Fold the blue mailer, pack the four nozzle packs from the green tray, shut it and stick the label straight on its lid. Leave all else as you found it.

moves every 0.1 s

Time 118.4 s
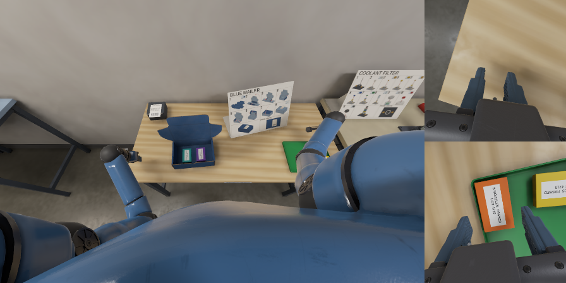C561 R668695355531595499497499400074e596630298 L394693325494596528598500520030e440655243 E490560

R501502500
R506512500501500500500
R511521501
R510522501
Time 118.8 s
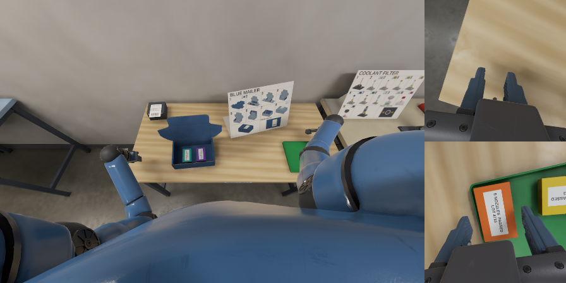C560 R671701355531595499497500400074e598627299 L394693325494596528598500520030e440655243 E490560

R507517500
R503509500
hold
hold
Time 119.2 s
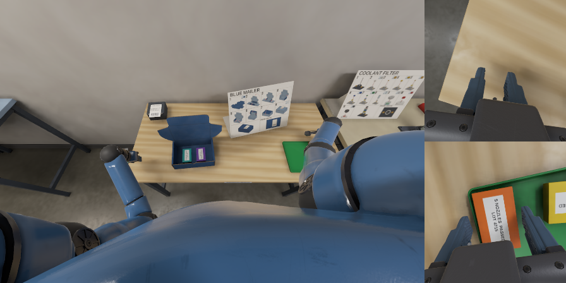C560 R673705355531595499497500400074e601623302 L394693325494596528598500520030e440655243 E490560

hold
R500500499500500500460
R500500499500500500460
R500500500500500500460
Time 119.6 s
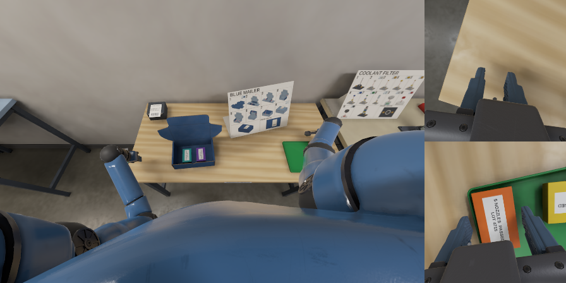C561 R672705355531595499497500400071e601624301 L394693325494596528598500520030e440655243 E490560

hold
R500499500500500500460
R500499499500500500490
R500496500500500500490
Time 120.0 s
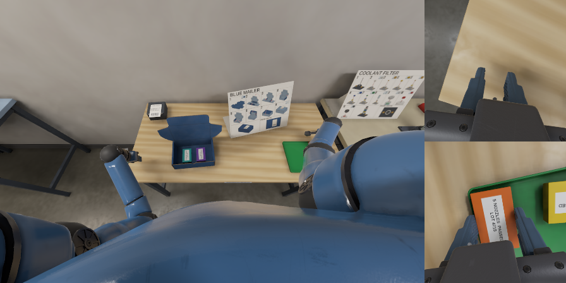C561 R672705355531595499497500400056e601624301 L394693325494596528598500520030e440655243 E490560

R499479500500500500490
R497460500500499500500
R485458499500494500500
R469467497500489500500
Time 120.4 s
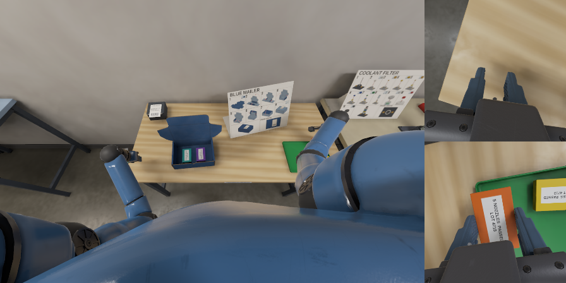C561 R668690355531595502503501400056e596630297 L394693325494596528598500520030e439655243 E490560

R457478496500487500500
R450486496499487500500
R446492495499487500500
R445495495500488500500
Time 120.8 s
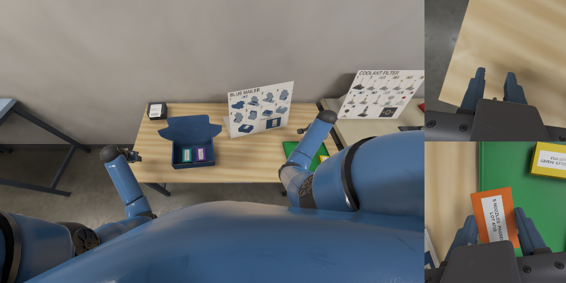C561 R645685353530595507523500403056e581643288 L394693325494596528598500520030e440655243 E490560

R446496495500488500500
R446496495500488500500
R445497495500488500500
R445497495500488500500
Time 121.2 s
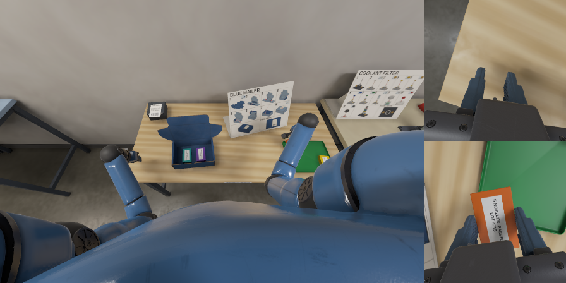C561 R621684351529595513540500408056e568650278 L394693325494596528598500520030e440655243 E490560

R445497495500488500500
R445498495500488501500
R445498495500488501500
R445497495500488500500
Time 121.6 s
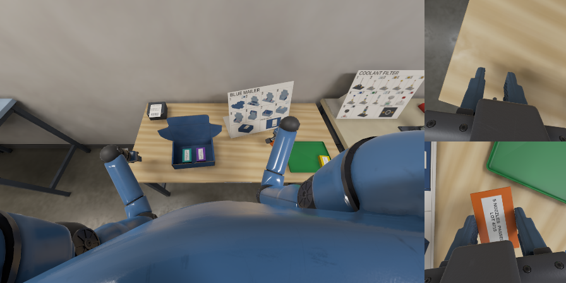C561 R597683348526595518556500417056e559654268 L394693325494596528598500520030e440655243 E490560

R445497495500488500500
R444498495500488500500
R444498495500488500500
R445497495500488501500
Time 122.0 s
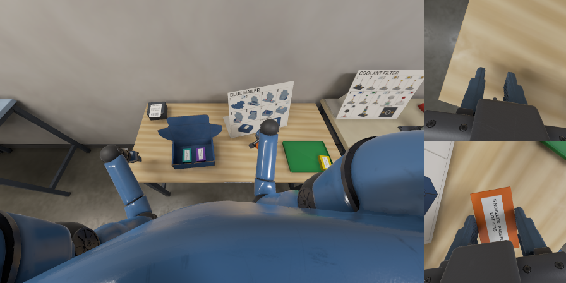C561 R576682347523595522568500427056e554655260 L394693325494596528598500520030e440655243 E490560

R445497494500488501500
R445498494500488500500
R445498495500488500500
R444497495500488501500
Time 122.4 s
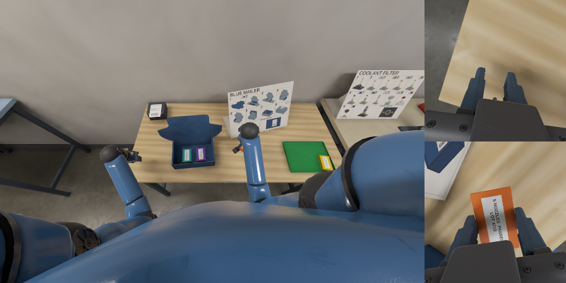C560 R549681344518595526582500442056e552655256 L394693325494596528598500520030e440655243 E490560

R444497494500488501500
R445497494500488501500
R445498495500488501500
R444498495500488500500
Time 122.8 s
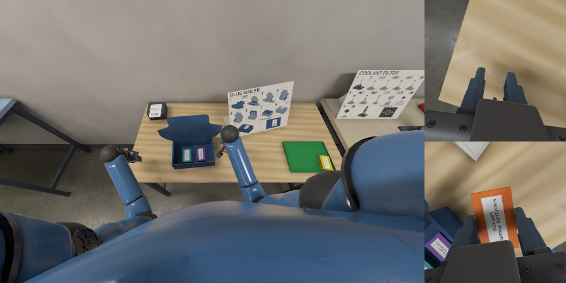C561 R524681341513595528591500458056e550655258 L394693325494596528598500520030e440655243 E490560

R444498495500488500500
R444498495500488501500
R444498494500488501500
R444498494500488501500
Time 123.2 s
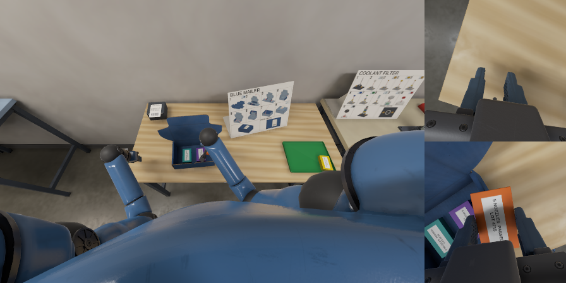C561 R500681339508595530597500475056e544654263 L394693325494596528598500520030e440655243 E490560

R444499494500488500500
R444500495500487500500
R444503495500487501500
R445507495500487501500
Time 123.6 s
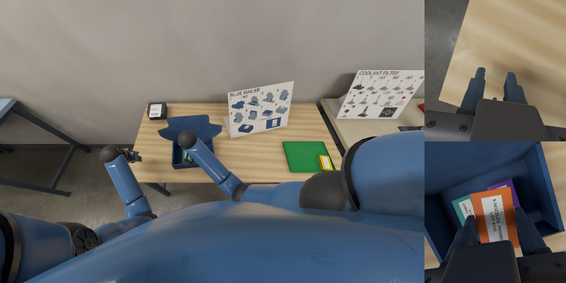C561 R475682337502595531600500494056e534652269 L394693325494596528598500520030e440655243 E490560

R453516498500487501500
R465530502500488501500
R479536503500491501500
R491532502
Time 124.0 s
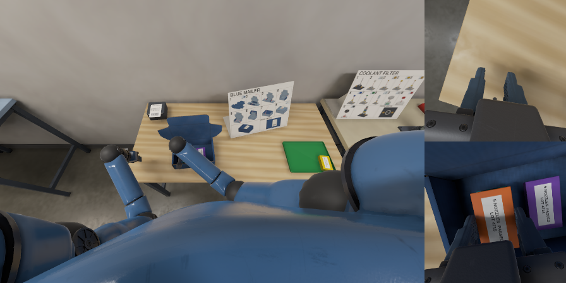C561 R463694337497595530600500508056e527650271 L394693325494596528598500520030e440655243 E490560

R498521501
R500509500
hold
hold
R500500500500500500518
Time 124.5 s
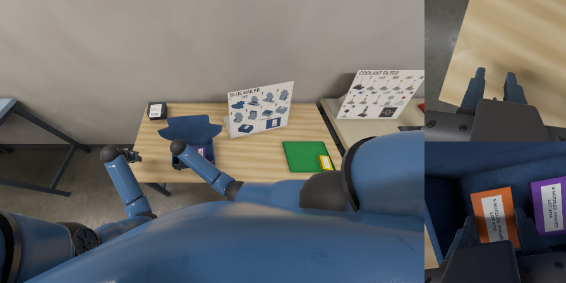C560 R462700338497595531600501509056e527650271 L394693325494596528598500520030e440655243 E490560

hold
hold
hold
hold
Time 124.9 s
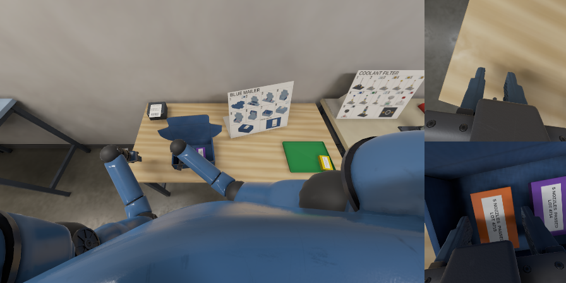C560 R462700338497595531600501509074e527650271 L394693325494596528598500520030e440655243 E490560

hold
R501488498
R502466495
R513458493
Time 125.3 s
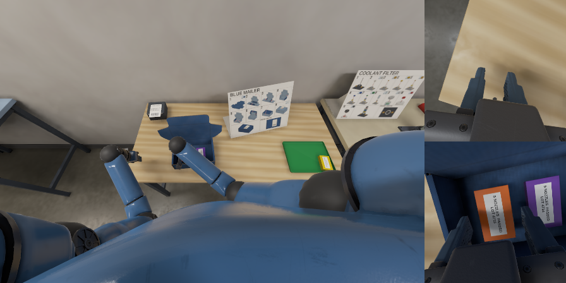C561 R463693337496595531600501509074e527650271 L394693325494596528598500520030e440655243 E490560

R530466493500501499500
R544480495500502499500
R551490496500502500500
R553497496500502500500
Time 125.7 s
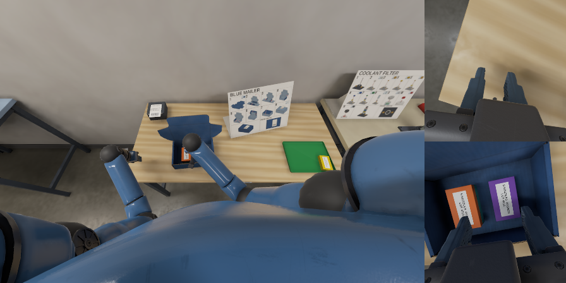C560 R480682335497595531600501507074e537653266 L394693325494596528598500520030e440655243 E490560

R553501496499502499500
R553502497499502499500
R554503497
R553503497500502499500
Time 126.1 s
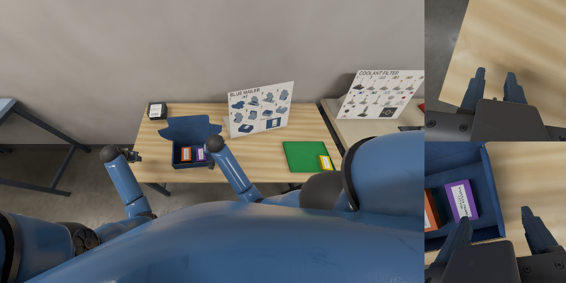C560 R503683333498595530600501505074e550655256 L394693325494596528598500520030e440655243 E490560

R553503497
R553504497500501500500
R553504497500502500500
R553503497
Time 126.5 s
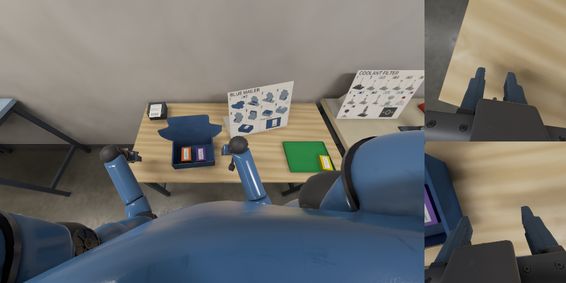C560 R527684332498595530600501502074e556655244 L394693325494596528598500520030e440655243 E490560

R553503497500502499500
R553503497
R553504497500502499500
R554504497
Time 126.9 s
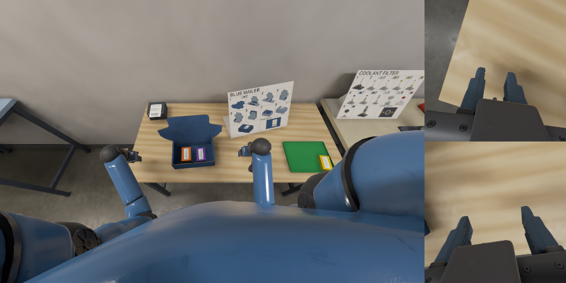C560 R550686331499595530600501500074e553654237 L394693325494596528598500520030e440655243 E490560

R554503497500502499500
R553503497
R553504498500502499500
R554504497
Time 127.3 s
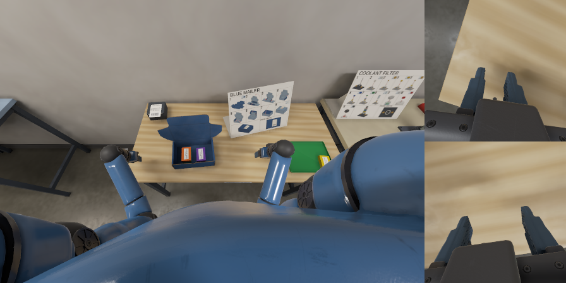C560 R574687329499595530600501498074e548655240 L394693325494596528598500520030e440655243 E490560

R553504497500502499500
R553504497
R554504496500502499500
R554504496
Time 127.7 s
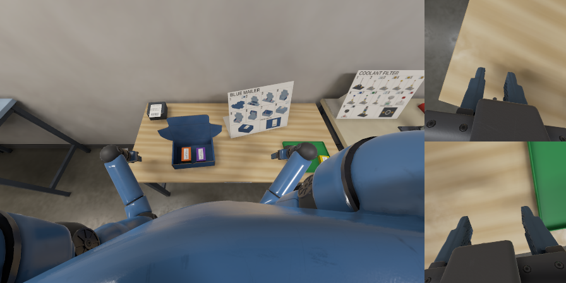C560 R600689327501595531600501495074e550655249 L394693325494596528598500520030e440655243 E490560

R553504497500502499500
R553504497
R553503496
R554503496499502500500
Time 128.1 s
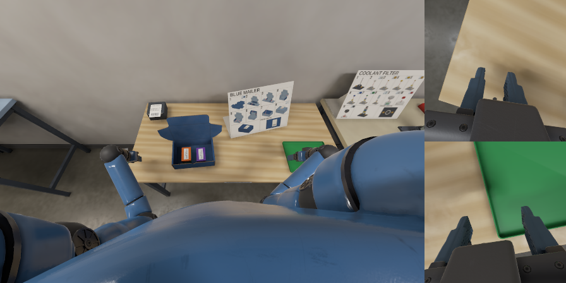C560 R624691326501595531600501493074e560655258 L394693325494596528598500520030e440655243 E490560

R554504496
R554504497500502499500
R553503497
R552503496500502499500
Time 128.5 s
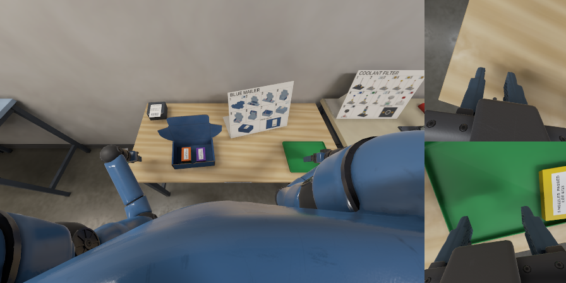C560 R647693324502595531600501491074e576651266 L394693325494596528598500520030e440655243 E490560

R553503496
R553503496500502499500
R553503496
R541502497
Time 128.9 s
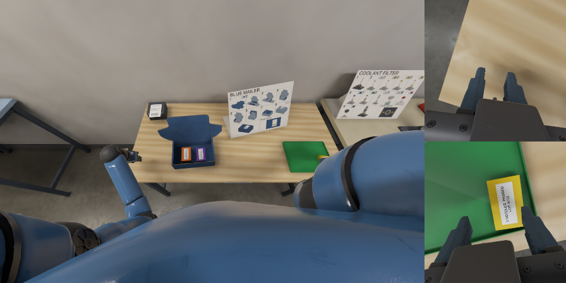C560 R670694322503595531599501489074e594643271 L394693325494596528598500520030e440655243 E490560

R519500499500501500500
hold
hold
hold
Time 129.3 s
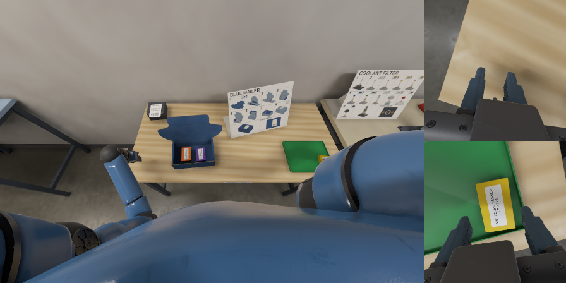C560 R673694322503595531599501488074e598641272 L394693325494596528598500520030e440655243 E490560

hold
R502513505500500499500
R503524509
R502523508
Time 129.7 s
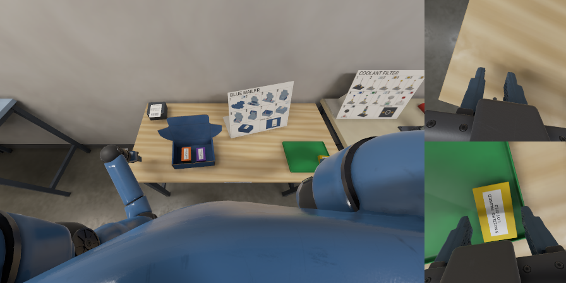C560 R673700324504595531599500488074e598640273 L394693325494596528598500520030e440655243 E490560

R501517506
R500509503
hold
hold
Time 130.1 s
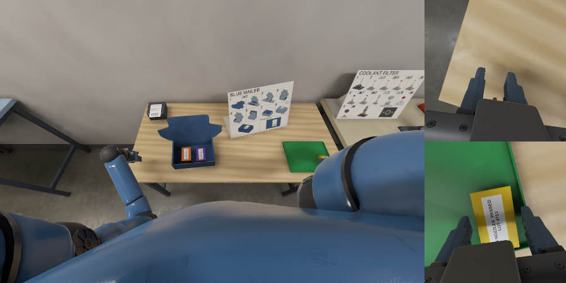C560 R673705326504595531599500488074e599640274 L394693325494596528598500520030e440655243 E490560

R500500500500500500460
R500500500500500500460
R500500500500500500460
hold
R499500500500500500460
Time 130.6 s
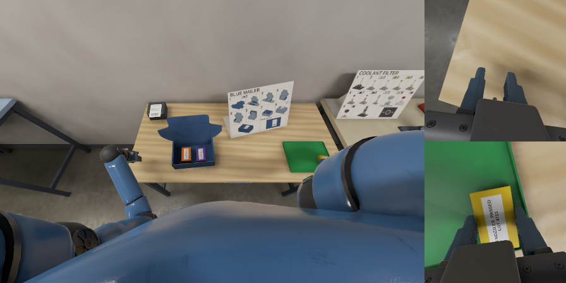C560 R673705326504595531599500488056e599640274 L394693325494596528598500520030e440655243 E490560

R500499500500500500460
R500499500500500500490
R500499500500500500490
R499487500500500500490
R498466500
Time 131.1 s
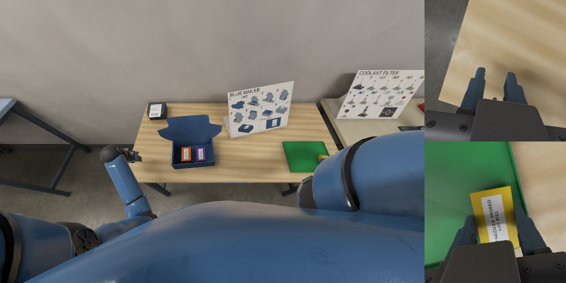C561 R673701326504595531599500488056e598640274 L394693325494596528598500520030e439655243 E490560

R489456501500499500500
R472461502500498500500
R457473502500498500500
R450484503
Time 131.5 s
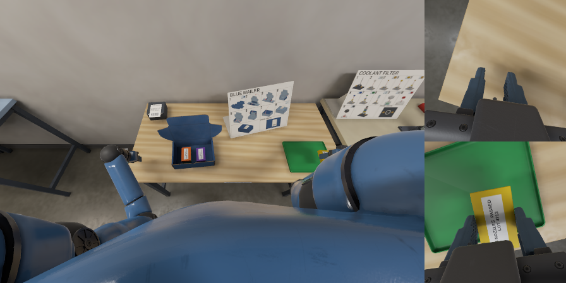C560 R659686327504595531599499490056e590645272 L394693325494596528598500520030e440655243 E490560

R447491504500498501500
R447494504
R448496504501498500500
R447497503501498500500
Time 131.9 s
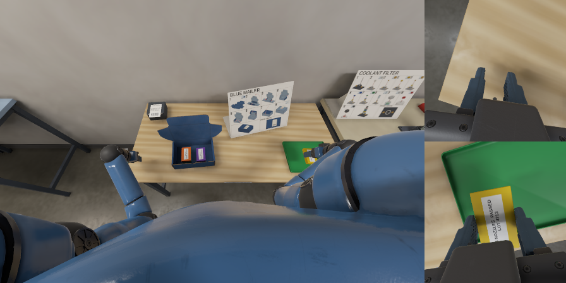C561 R636684328503595531600499493056e574652267 L394693325494596528598500520030e440655243 E490560

R446497503500498501500
R446497503500498501500
R447497503
R447497503500498500500
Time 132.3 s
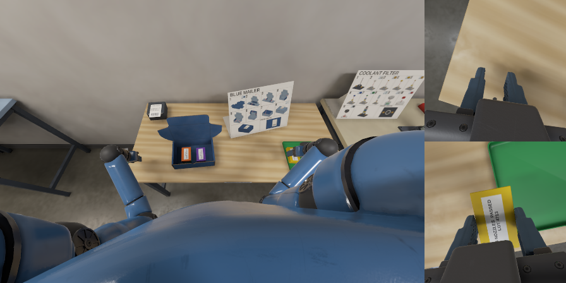C561 R612683329502595531600499495056e560655259 L394693325494596528598500520030e440655243 E490560

R447497503
R447497504501498501500
R447497504
R447497503
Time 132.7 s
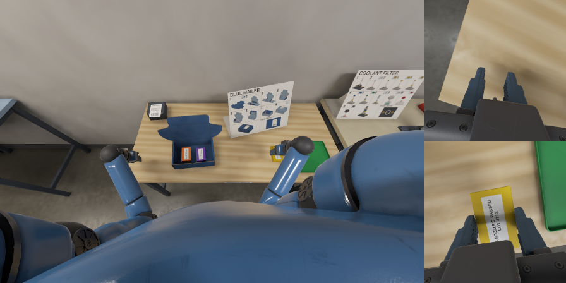C561 R589682331501595531600499497056e551655250 L394693325494596528598500520030e440655243 E490560

R447497503500498500500
R447497503
R446497504501498501500
R447497504501498501500
